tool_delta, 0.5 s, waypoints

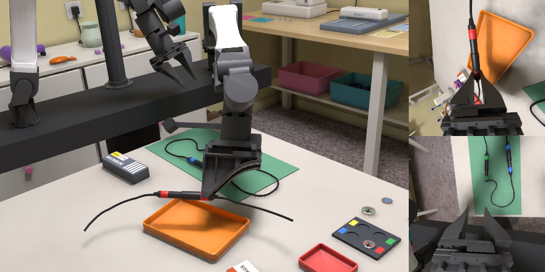R -66 334 1043, 43 89 -13, -83 34 -43, 34. L -30 426 664, -16 74 -65, 11 67 74, 15. Camera 1259, -3 43 90, 100 8 0

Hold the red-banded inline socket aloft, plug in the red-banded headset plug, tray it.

R500499500498501500500 L499514519500500500490
